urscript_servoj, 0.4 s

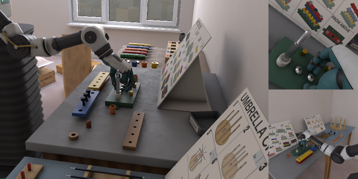R joints 42 15 70 9 -72 5, 643 -363 835, 0 1 -100, 99 -17 -1, 26, tips 15 26 125, 24 68 126, 7 68 125, -10 40 61, -22 41 54. Torso joints 307. Base. Camera 675 -1300 1232, 2 92 -40, 100 -1 3
servoj([0.7289, 0.2531, 1.2200, 0.1616, -1.2526, 0.0803])
rq_move(185)
set_thumb([0.015, 0.026, 0.125])
set_index([0.024, 0.068, 0.126])
set_middle([0.007, 0.068, 0.125])
set_ring([-0.010, 0.040, 0.061])
set_little([-0.022, 0.041, 0.054])
set_torso([0.307])
set_base([0.000, 0.000, 0.0000])

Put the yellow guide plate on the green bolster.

servoj([0.7403, 0.2593, 1.2492, 0.1656, -1.2931, 0.0823])
set_index([0.023, 0.067, 0.126])
set_middle([0.007, 0.067, 0.125])
set_ring([-0.010, 0.040, 0.064])
set_little([-0.022, 0.039, 0.059])
set_base([0.000, 0.000, 0.0002])
